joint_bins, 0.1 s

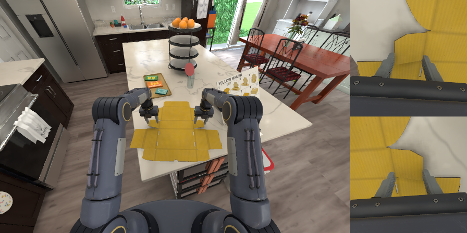R joints -13 58 -20 62 3 63 2, 619 -166 46, 0 9 -100, -2 -100 -9, 55. L joints -14 59 -20 59 3 64 1, 624 149 47, -1 -9 -100, -2 -100 9, 55. Torso joints 583. Base. Head 0 46. Camera 55 0 684, 70 0 -72, 0 -100 0

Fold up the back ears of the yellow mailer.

134 131 131 128 131 124 123 126 134 131 131 128 131 124 124 126 128 128 128 128 128 128
